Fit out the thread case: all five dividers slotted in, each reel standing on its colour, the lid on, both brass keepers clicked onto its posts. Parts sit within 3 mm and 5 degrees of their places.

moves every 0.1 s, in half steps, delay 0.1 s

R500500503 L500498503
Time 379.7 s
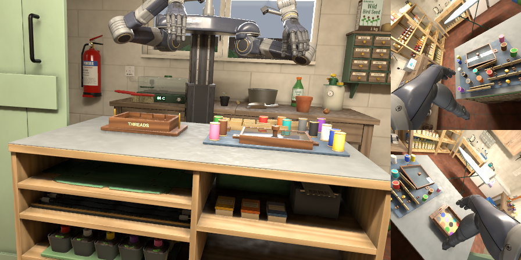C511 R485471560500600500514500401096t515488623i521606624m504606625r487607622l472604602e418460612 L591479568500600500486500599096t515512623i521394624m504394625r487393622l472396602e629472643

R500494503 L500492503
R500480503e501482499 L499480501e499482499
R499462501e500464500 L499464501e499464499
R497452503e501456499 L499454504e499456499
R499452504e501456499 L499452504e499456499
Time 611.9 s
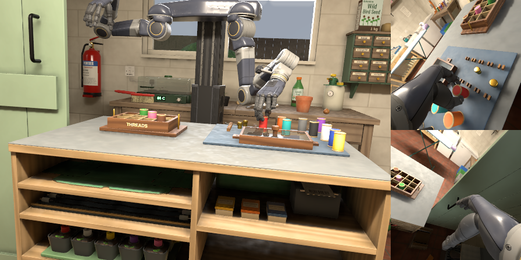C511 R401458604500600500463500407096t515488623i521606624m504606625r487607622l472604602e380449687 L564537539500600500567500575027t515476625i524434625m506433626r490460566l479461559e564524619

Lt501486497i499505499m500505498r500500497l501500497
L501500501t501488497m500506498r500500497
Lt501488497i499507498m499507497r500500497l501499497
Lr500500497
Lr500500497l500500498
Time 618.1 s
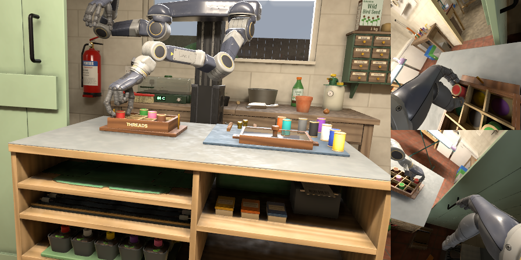C511 R400458604500600500463500407096t515488623i521606624m504606625r487607622l472604602e380449687 L439536518500600500584500555039t514480625i524426626m506426626r490459562l478461557e525494576

L510440501m500499500r500500502l501500502
L540436503500496500500r500500502
L574450505500492500500r500500502l500500502
L596474508501492501500
L606492506501492501500r500501501l500500501
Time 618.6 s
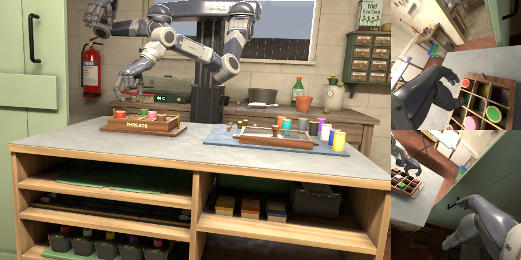C511 R400458604500600500463500407096t515488623i521606624m504606625r487607622l472604602e380449687 L452523519499600500581501558039t515480625i524426626m506425626r490459565l478461559e535498575

L609502506501492499500
L608504508501492499500
L608506508501492499500e561534529
L610504508501490499500e558530532
L610504508501490499500e551528536
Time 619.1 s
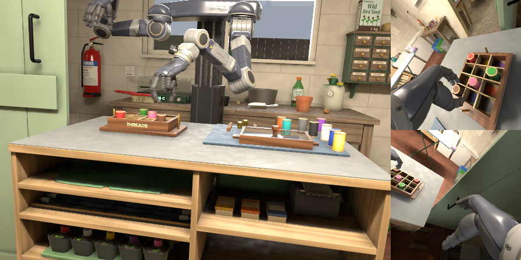C511 R400458604500600500463500407096t515488623i521606624m504606625r487607622l472604602e380449687 L481524520499600500576500565039t515480625i524426626m506425626r490460566l478461560e552509584

L608504508500492500500
L608504508500492500500
L606504506501492499500
L606504506501492499500
L606502506501490499500
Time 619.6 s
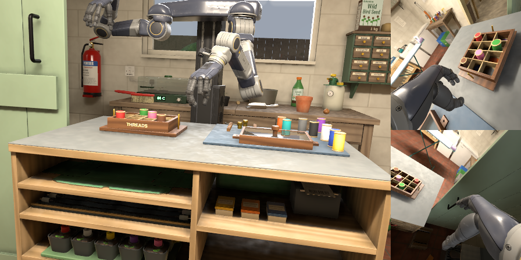C511 R400458604500600500463500407096t515488623i521606624m504606625r487607622l472604602e380449687 L510525522499600500570501571039t515480625i524426626m506425626r490460566l478461560e562516595

L608502508500490500500
L608502508500492500500
L606502506501492499500
L606502506501490499500
L606504506500490500500
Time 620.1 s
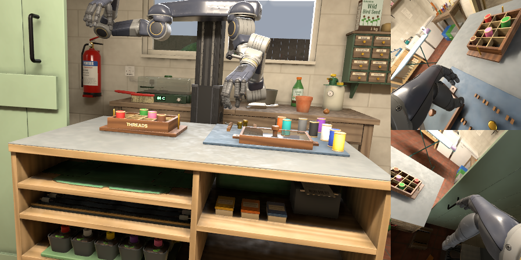C511 R401458604500600500463500407096t515488623i521606624m504606625r487607622l472604602e380449687 L539526524500600500564500577039t515480625i524426626m506425626r490460566l478461560e567519604

L606504506500492500500e527500515
L608502508501492499500
L608502508500490500500
L605502508500490500500
L603502506501492499500
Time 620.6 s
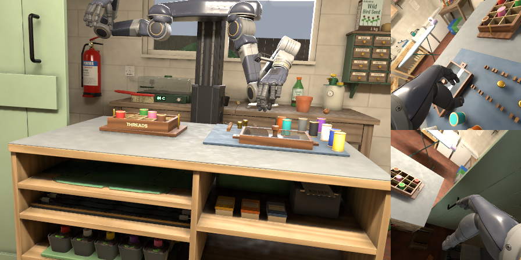C511 R401458604500600500463500407096t515488623i521606624m504606625r487607622l472604602e380449687 L568527525499600500557500582039t515480625i524426626m506425626r490460566l478461560e574518607

L588502505500494500500
L565502505500494500500
L535500504
hold
L501498501
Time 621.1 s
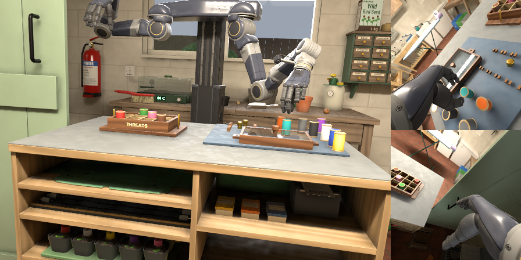C511 R401457604500600500463500407096t515488623i521606624m504606625r487607622l472604602e380449687 L583527526499600500553500585039t515480625i524426626m506425626r490460566l478461560e578517607

hold
L500504503
L497522503
L497538503499498499500
L497544503
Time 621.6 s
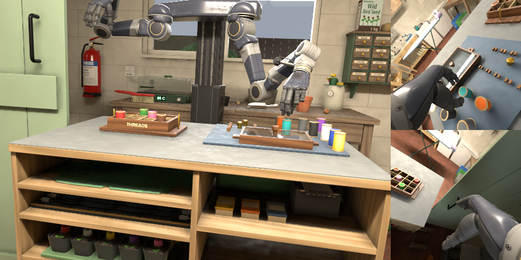C511 R401458604500600500463500407096t515488623i521606624m504606625r487607622l472604602e380449687 L583532526500600500553500585039t515480625i524426626m506425626r490460566l478461560e576518609

L500540503
L501524501
hold
hold
Lt500495500i500505500m500505500
Lt500494500i500506500m500506500
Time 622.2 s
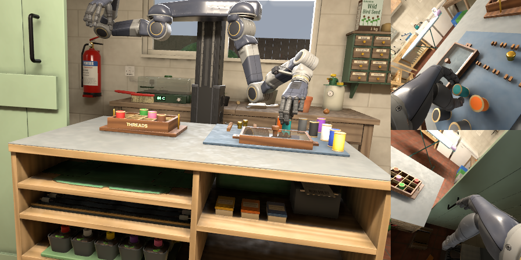C511 R401458604500600500463500407096t515488623i521606624m504606625r487607622l472604602e380449687 L583537526500600500553500585039t515480625i524426626m506426626r490460566l478461560e574519611

Li500506500m500506500
Lt500495500i500506500m500506500
Lt501500500i500504500m500506500
Li500501500m500506500
Lt501494499i499503499m500502499
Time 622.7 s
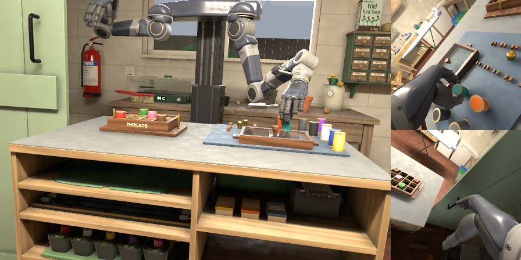C511 R401458604500600500463500407096t515488623i521606624m504606625r487607622l472604602e380449687 L582537526500600500553500585027t515477625i524434626m506435626r490460566l478461560e574519611

Lt500488497i499505498m500502498r500499498l501499498
Lr500500497
Lr500500497l501500497
Lm500504498r500500497l500500498
Li499506499r500500497l500500498
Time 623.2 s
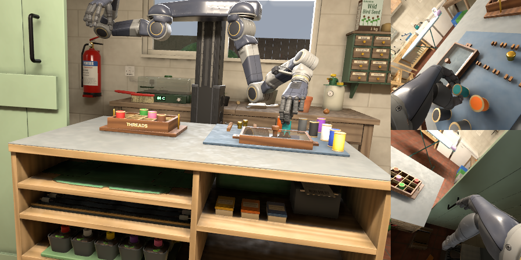C511 R401458604500600500463500407096t515488623i521606624m504606625r487607622l472604602e380449687 L583537526500600500553500585026t515474624i524433625m506434625r490460563l479461557e574519611

Lr500500497l500500498
Lt501490498r500500497l501499498
Ll501499498
L500498503r500499497l500499498
Lt501489498l500500498
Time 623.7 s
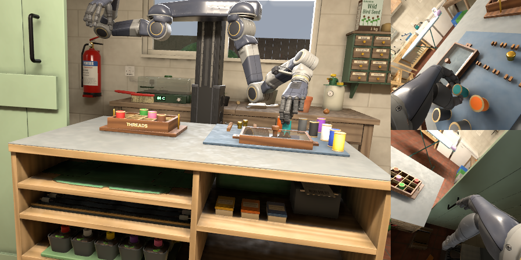C511 R401458604500600500463500407096t515488623i521606624m504606625r487607622l472604602e380449687 L583537526500600500553500585025t515474624i524434626m506434625r490460559l479459554e574519611

Ll500500498
Lm500505499r499499499l500499498
Li499507498
hold
L499482501t501488497m500505498r500498499
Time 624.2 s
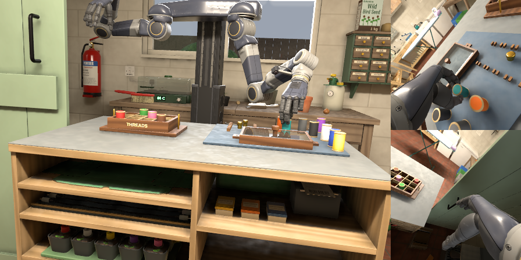C511 R401458604500600500463500407096t515488623i521606624m504606625r487607622l472604602e380449687 L582537526500600500553500585025t515474625i524434626m506434626r490458556l478458551e574519611

L499454501
L499424501
L497406503500502500500
L475414500500504500500e528474466
L439444496500506500500
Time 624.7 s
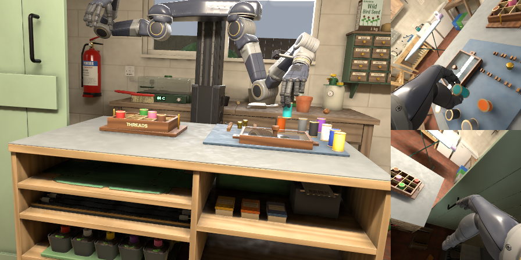C511 R401457604500600500463500407096t515488623i521606624m504606625r487607622l472604602e380449687 L580518526500600499554500584025t515474624i524434626m506434625r490457556l478458551e580515604

L412472495500508500500
L400492494501510501500
L397502494501510501500
L397504494500510500500
L398504495499510501500
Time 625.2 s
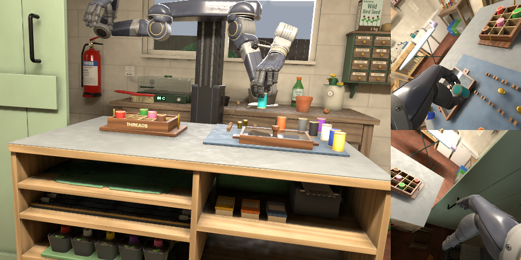C511 R400458603500600500463500407096t515488623i521606624m504606625r487607622l472604602e380449687 L553516524501600500561499579025t515474624i524434626m506434625r490457556l478458551e574515599

L398504495499510501500
L400504494500508500500
L398504492500508500500
L398504492499510501500
L397504494499510501500
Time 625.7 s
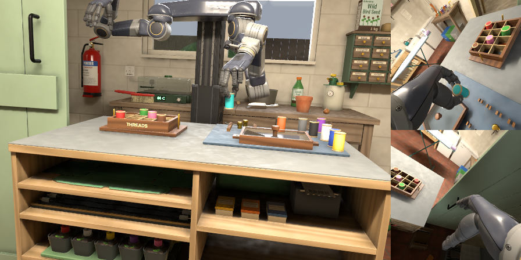C511 R400458604500600500463500407096t515488623i521606624m504606625r487607622l472604602e380449687 L525517522500600500568500573025t515474624i524434626m506434625r490457556l478458551e566514594

L398504495499510501500e477486469
L398502495499510501500
L400502494500510500500
L398504492500510500500
L398504492499510501500
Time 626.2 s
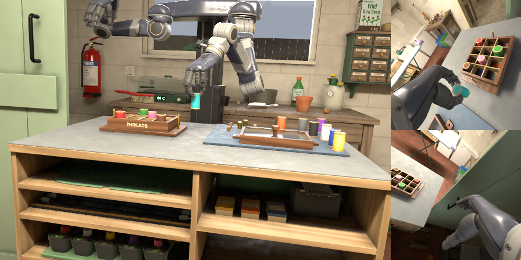C511 R400458604500600500463500407096t515488623i521606624m504606625r487607622l472604602e380449687 L496518519501600500575499567025t515474624i524434626m506434625r490457556l478458551e558509584

L400504494499510501500
L400502494499510501500
L400502494499508501500
L400502494499508501500
L400504494499510501500
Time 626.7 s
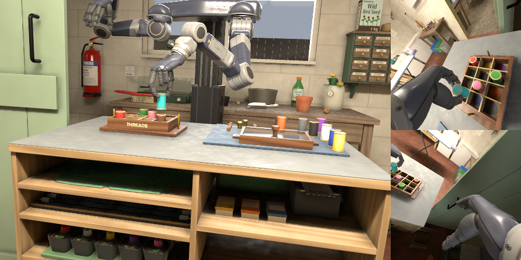C511 R400458604500600500463500407096t515488623i521606624m504606625r487607622l472604602e380449687 L465520517501600500581499559025t515474624i524434626m506434625r490457556l478458551e543501576

L409502495499510501500
L428502496499508501500
L455500497
L483498500
L500498500
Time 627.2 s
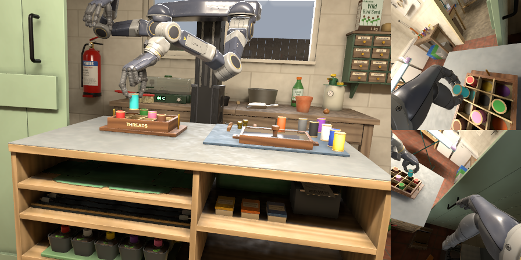C511 R400458604500600500463500407096t515488623i521606624m504606625r487607622l472604602e380449687 L450520516501600500583500555025t515474624i524434626m506434625r490457556l478458551e532494573

hold
hold
hold
hold
L504498501
